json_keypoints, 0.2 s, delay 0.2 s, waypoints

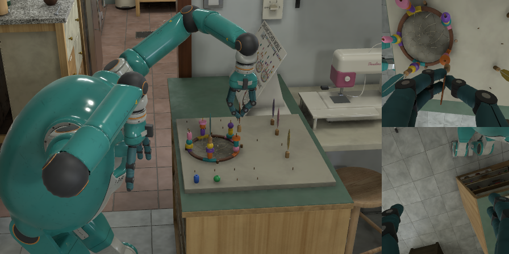R 262 -238 1055, 0 0 -100, 0 100 0, 126, tips 0 -75 146, 12 74 147, -12 74 147. L 487 214 1014, -6 -2 -100, 96 26 -6, 0, tips 0 6 145, 12 -6 146, -12 -7 146. Base. Camera 610 -1412 1826, -15 87 -47, 99 17 -1
{"right": {"points": [261.7, -237.9, 1174.8, 261.5, -310.8, 1054.7, 261.7, -164.7, 1054.9], "thumb": [0.0, -74.9, 145.6], "index": [11.5, 73.6, 146.7], "middle": [-11.5, 73.6, 146.7]}, "left": {"points": [493.4, 216.4, 1133.6, 496.3, 216.9, 1013.3, 477.0, 211.8, 1014.4], "thumb": [0.0, 5.7, 144.5], "index": [11.5, -6.2, 145.9], "middle": [-11.5, -6.9, 146.1]}, "base": [0.0, 0.0, 0.000]}

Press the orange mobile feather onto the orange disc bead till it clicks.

{"right": {"points": [261.8, -237.5, 1174.9, 261.6, -310.5, 1054.9, 261.8, -164.4, 1055.0]}, "left": {"points": [488.0, 218.6, 1133.0, 490.0, 219.1, 1012.6, 470.8, 214.0, 1013.9], "thumb": [0.0, -10.3, 135.5], "index": [11.5, 6.8, 139.9], "middle": [-11.5, 7.1, 139.1]}, "base": [-0.3, 0.0, 0.000]}
